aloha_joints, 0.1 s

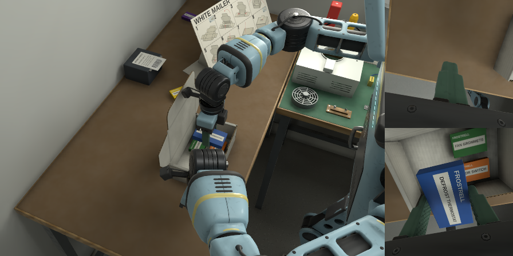R joints 98 5 -96 73 91 -84 67, 488 18 149, -1 0 -100, 1 -100 0, 53. L joints 105 53 -107 112 -100 73 -118, 450 257 147, 17 0 -99, 0 -100 0, 0. Torso joints 510. Base. Camera 277 697 1015, 24 -60 -76, -93 -38 1
[1.838, 0.922, -1.859, 1.962, -1.745, 1.272, -2.067, 0.00, 1.705, 0.092, -1.670, 1.268, 1.583, -1.467, 1.168, 0.48, 0.510, 0.000, 0.000, 0.000]

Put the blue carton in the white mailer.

[1.835, 0.920, -1.861, 1.960, -1.746, 1.270, -2.067, 0.00, 1.656, -0.039, -1.685, 1.085, 1.560, -1.435, 1.120, 0.43, 0.511, 0.000, 0.000, 0.000]
